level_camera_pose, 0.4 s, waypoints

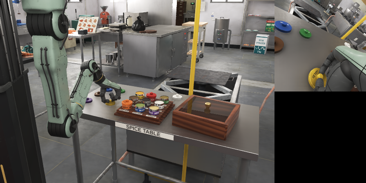R -150 550 1260, 0 100 0, 83 0 55, 4, tips 22 38 128, 24 70 130, 8 52 88, -13 48 78. Base. Camera 558, 0 36 93, 100 0 0
R462638565500600500583500555004t500500500i500500500m500500500r500500500 B500500500

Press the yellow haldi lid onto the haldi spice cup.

R465630565500600500583500555002t500502500i500499500m500500497r500501497
